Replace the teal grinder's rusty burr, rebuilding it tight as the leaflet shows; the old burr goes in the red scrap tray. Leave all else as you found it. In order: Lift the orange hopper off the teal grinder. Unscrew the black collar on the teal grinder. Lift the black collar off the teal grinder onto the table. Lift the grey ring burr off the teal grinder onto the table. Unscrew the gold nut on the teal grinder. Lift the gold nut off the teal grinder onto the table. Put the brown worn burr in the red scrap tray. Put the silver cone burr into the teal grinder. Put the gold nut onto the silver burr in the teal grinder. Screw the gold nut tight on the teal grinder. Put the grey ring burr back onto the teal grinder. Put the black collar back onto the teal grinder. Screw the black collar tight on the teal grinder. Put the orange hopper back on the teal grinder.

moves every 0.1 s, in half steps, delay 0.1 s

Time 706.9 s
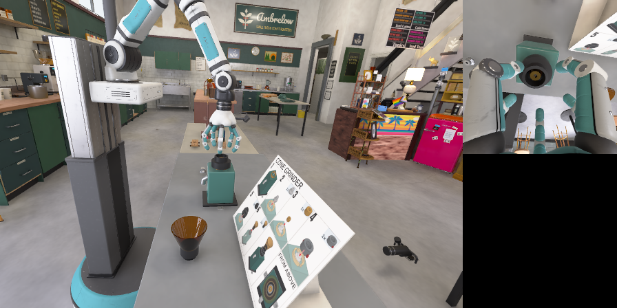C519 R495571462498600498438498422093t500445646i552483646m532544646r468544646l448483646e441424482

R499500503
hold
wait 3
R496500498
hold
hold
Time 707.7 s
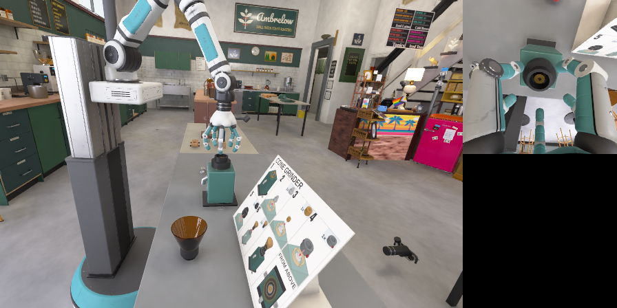C519 R495572463499600500437499422093t500445646i552483646m532544646r468544646l448483646e441424481

hold
R497504499
R497510499
R497520499
R498532501
R500542500
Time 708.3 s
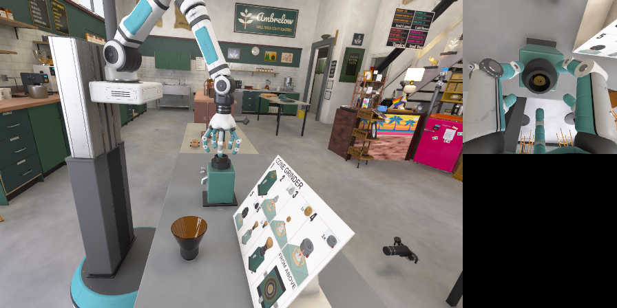C519 R495576463499600500437499422093t500445646i552483646m532544646r468544646l448483646e444427480

R497546499
R497542499
R497536499t500502500i498500500m499499500r501499500l502500500
R497526499t500505500i495501500m497496500r503496500l505501500
R497514499
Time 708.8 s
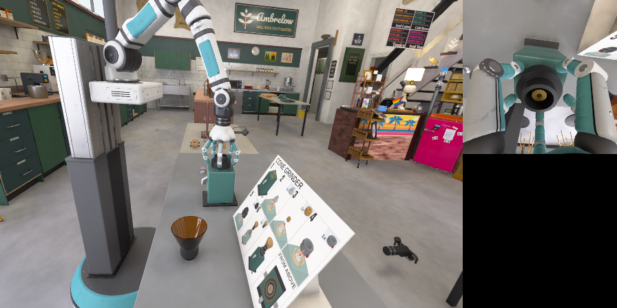C519 R494587463499600500437499422091t500447646i551483646m531543646r468543646l449483646e450434478

R500504500t500505500i495502500r503496500l505502500
Rt500505500i496502500m497497500r503496500l504502500
Rt500505500i496502500m497497500r503496500l504502500
Rt500499500i496502500m497496500l505502500
Rt500499500i495501500r503496500l500499500
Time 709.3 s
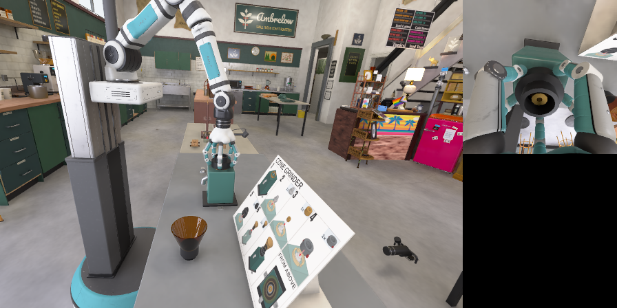C519 R495588463499600500437499422079t500451647i545486647m527538646r472538646l455486647e450435478

Rt500501500i499500500m500500501r500499500l501500500
Rt500514497i483505495m490486496r510486495l518506495
Rt500527492i467511487m480472487r520472487l534511487
R497500499500496500500t500534486i457514477m474464477r527464477l544514477
R497498499500478500500i458514478m475465478r526464478l543513478
R497498499500454500500
R497498499500426500500m475465479
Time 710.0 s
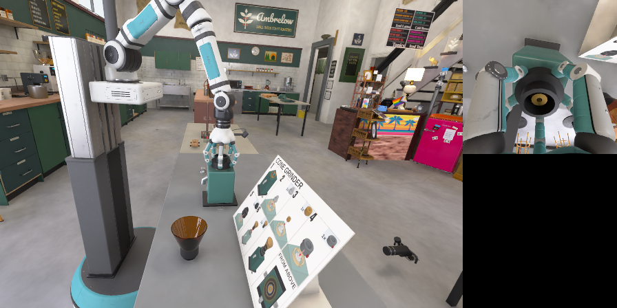C519 R495588463499600500447500415074t500454646i542486646m526536646r474536646l456486646e450435478

R497498499500404500500
R497498499500396500500
R496498500500394500500
R496498500500396500500
R497498499500398500500
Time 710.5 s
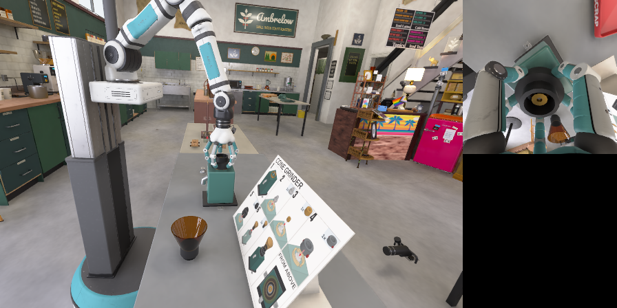C519 R495588463500600500534500406074t500454646i543487646m526536646r474536646l456487646e450435478

R497498499500398500500
R497498499500400500500
R497498499500400500500
R497498499500398500500
R496498498500398500500
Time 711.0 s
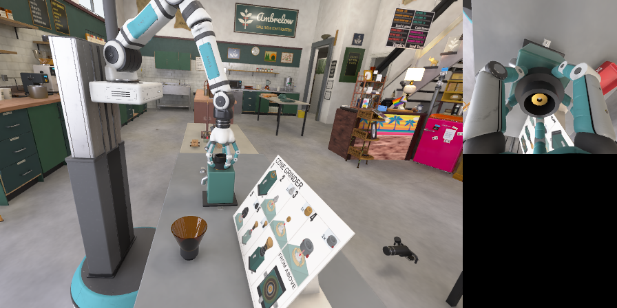C519 R495588463500600500596500474074t500455646i543487646m526536646r474536646l456487646e450435478

R496498498500400500500
R497498499500400500500
R497498499500398500500
R497498499500398500500
R497498499500396500500
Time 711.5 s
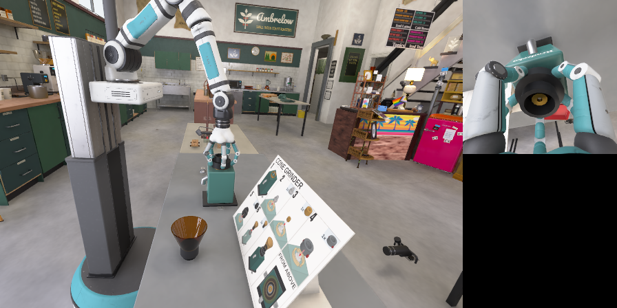C519 R495588463500600500577500564074t500455646i542487646m526536646r474536646l456487646e450435478

R499498498500394500500
R499498498500394500500
R499498498500394500500l543511479
R499498498500394500500
R499498498500394500500t500517495i477507492m486481492r514480492l524506492
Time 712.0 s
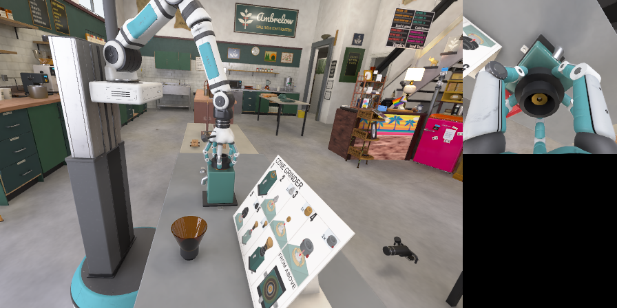C519 R495588463500600501488499599074t500455646i542487646m526536646r474536646l456487646e450435478

R497498499500394500500t500501500i499500500m500499500r500500501l500501500
R497498499500406500500t500499500i501500500m501500500l499500500
R497498499500426500500r500501500
R497498499499454498500t500500499m500500499
R498498501499480498500t500500499i501500500m500501500r500500499l501500500
